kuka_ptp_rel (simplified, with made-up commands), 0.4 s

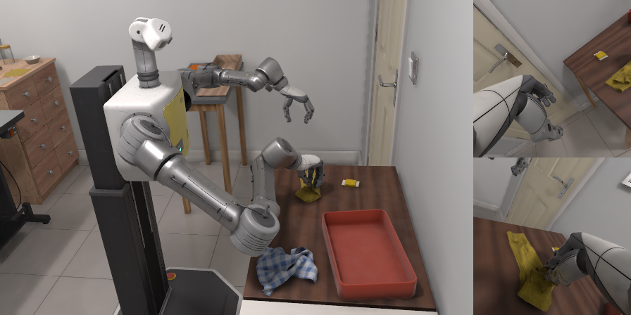R joints 55 31 -75 121 17 -67 63, 544 86 832, 16 13 -98, 74 64 21, 0, tips 17 41 135, 28 51 135, 8 53 137, -11 52 131. L joints -3 76 2 140 53 -74 49, 485 421 923, 0 0 -100, -100 0 0, 51, tips 13 -17 134, 25 -84 135, 7 -85 135, -11 -85 131. Torso joints 651. Base. Camera 553 -1283 1681, -17 86 -47, 99 15 -8

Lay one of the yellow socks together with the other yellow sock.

R: PTP_REL {A1 -1.32, A2 0.40, A3 -0.08, A4 0.48, A5 -2.03, A6 0.77, A7 0.24}
R: GRIP(0.3)
L: PTP_REL {A1 0.02, A2 0.03, A3 0.00, A4 0.08, A5 -0.01, A6 -0.06, A7 0.07}
L: GRIP(51.5)
